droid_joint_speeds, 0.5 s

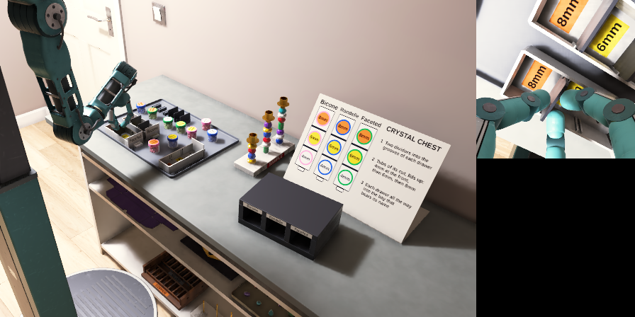R joints -17 -1 114 41 -97 118, 353 166 904, 0 5 -100, 0 -100 -5, 12, tips 0 -15 153, 12 7 152, -12 7 152. Torso joints 765. Base. Camera -388 -1073 1728, 62 54 -57, 68 -74 3

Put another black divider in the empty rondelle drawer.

[0.21, 0.42, -0.25, 0.06, -0.25, -0.02, 0.91, 0.000, 0.000, 0.000, 0.000, 0.000, 0.000, 0.000, 0.000, 0.000, 0.000, 0.000, 0.000, 0.000]
